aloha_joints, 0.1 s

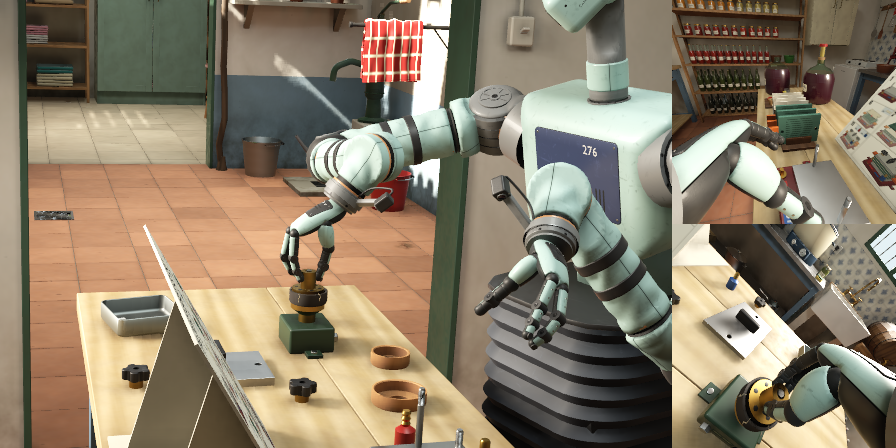R joints 74 44 -54 111 85 -128 134, 546 -114 114, 1 1 -100, 95 -32 0, 15, tips 12 23 105, 18 51 106, 3 50 105. L joints 39 33 4 119 43 -135 150, 574 375 191, 71 -7 -70, -10 -100 0, 81, tips 13 10 103, 18 -89 104, 3 -90 105. Torso joints 182. Base. Camera 1382 1291 571, -52 -83 -23, -85 52 5
[0.683, 0.579, 0.065, 2.078, 0.759, -2.361, 2.616, 1.00, 0.013, 0.010, 0.103, 0.018, -0.089, 0.104, 0.003, -0.090, 0.105, 1.291, 0.770, -0.950, 1.936, 1.483, -2.237, 2.331, 0.19, 0.012, 0.023, 0.105, 0.018, 0.051, 0.106, 0.003, 0.050, 0.105, 0.182, 0.000, 0.000, 0.000]

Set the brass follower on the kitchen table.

[0.679, 0.580, 0.063, 2.078, 0.757, -2.356, 2.617, 1.00, 0.013, 0.010, 0.103, 0.018, -0.089, 0.104, 0.003, -0.089, 0.105, 1.341, 0.782, -0.929, 1.943, 1.580, -2.298, 2.365, 0.01, 0.015, 0.040, 0.099, 0.017, 0.038, 0.101, 0.003, 0.046, 0.103, 0.183, 0.000, 0.000, 0.000]
